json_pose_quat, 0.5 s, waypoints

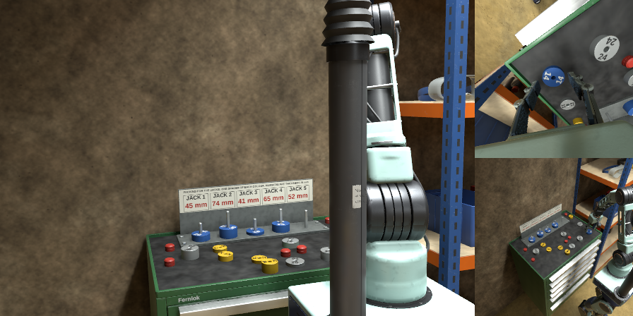R 427 -203 49, 20 -5 -98, 27 96 0, 70. Base. Camera -647 432 440, 96 -23 -13, -24 -97 -3
{"arm": {"position": [0.427, -0.203, 0.049], "rotation": [0.101, 0.136, 0.985, -0.012], "gripper": 0.070}, "base": [0.000, 0.000, 0.000]}

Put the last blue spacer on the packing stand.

{"arm": {"position": [0.427, -0.203, 0.027], "rotation": [0.101, 0.136, 0.986, -0.012]}}
